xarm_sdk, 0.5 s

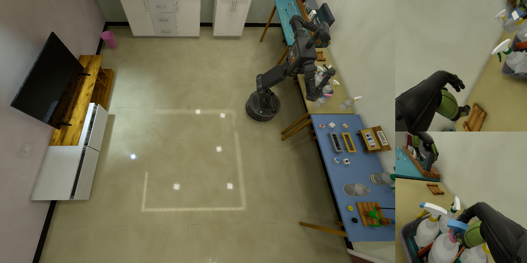R 403 -43 1004, 9 32 -94, 76 60 27, 16, tips 14 30 124, 24 61 126, 6 61 125, -10 43 56, -22 42 51. L 421 334 1061, 40 6 -92, -84 43 -34, 41, tips 15 -18 124, 24 -75 125, 6 -75 125, -10 -40 66, -21 -39 60. Base. Camera -1014 -1508 2482, -1 38 -93, 100 7 2
right.set_servo_cartesian([403.2, -42.9, 1003.8, 163.8, -11.0, 131.4])
right.set_gripper_position(140)
right.move_thumb(14.1, 30.2, 124.3)
right.move_index(23.7, 60.6, 125.7)
right.move_middle(5.8, 61.2, 124.5)
right.move_ring(-9.7, 43.3, 55.8)
right.move_little(-22.0, 41.7, 51.2)
left.set_servo_cartesian([420.9, 334.1, 1061.2, -159.9, 12.9, -112.3])
left.set_gripper_position(367)
left.move_thumb(14.9, -18.5, 124.4)
left.move_index(23.7, -74.6, 125.3)
left.move_middle(5.9, -75.2, 125.5)
left.move_ring(-9.6, -40.0, 65.8)
left.move_little(-21.4, -38.7, 59.8)
base.move(0.0, 0.0, 0.0)

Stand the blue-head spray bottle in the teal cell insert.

right.set_servo_cartesian([403.1, -42.5, 963.6, 163.7, -11.1, 131.4])
right.set_gripper_position(9)
right.move_thumb(15.5, 38.2, 122.3)
right.move_index(23.2, 56.1, 124.2)
right.move_middle(5.8, 58.7, 123.5)
right.move_ring(-9.9, 42.7, 55.9)
right.move_little(-21.3, 40.9, 52.0)
left.set_servo_cartesian([420.8, 334.1, 1061.3, -159.9, 13.0, -112.3])
left.set_gripper_position(369)
left.move_thumb(14.9, -18.1, 124.4)
left.move_index(23.6, -74.7, 125.3)
left.move_middle(5.9, -75.3, 125.4)
left.move_little(-21.2, -38.6, 59.9)
